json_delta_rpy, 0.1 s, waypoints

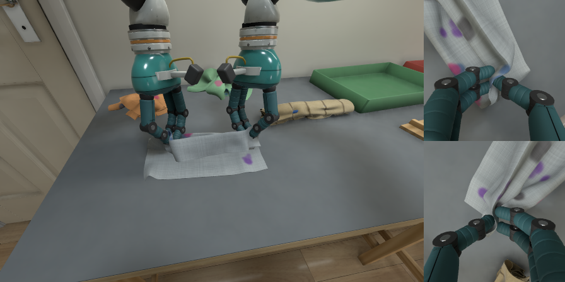R 457 -128 49, -24 0 -97, 79 59 -20, 0, tips 0 -8 144, 12 9 146, -12 9 145. L 459 38 48, -24 -1 -97, -80 57 19, 0, tips 0 5 143, 12 -8 145, -12 -7 145. Base. Head -8 42. Camera 191 -11 270, 74 -10 -67, -14 -99 0

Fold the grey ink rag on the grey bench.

{"right": {"position": {"x": -5.2, "y": -0.3, "z": -4.0}, "rotation": {"roll": 0.0, "pitch": 0.2, "yaw": 0.0}, "thumb": {"thumb_x": 0.0, "thumb_y": 15.9, "thumb_z": -8.3}, "index": {"index_x": 0.0, "index_y": -14.3, "index_z": -6.4}, "middle": {"middle_x": 0.0, "middle_y": -12.0, "middle_z": -5.3}}, "left": {"position": {"x": -5.1, "y": -0.3, "z": -4.0}, "thumb": {"thumb_x": 0.0, "thumb_y": -13.4, "thumb_z": -7.5}, "index": {"index_x": 0.0, "index_y": 11.6, "index_z": -6.0}, "middle": {"middle_x": 0.0, "middle_y": 11.1, "middle_z": -5.2}}, "base": {"forward": -0.1, "left": 0.6, "turn_left": 0.0}, "head": {"pan": 0.1, "tilt": -0.2}}
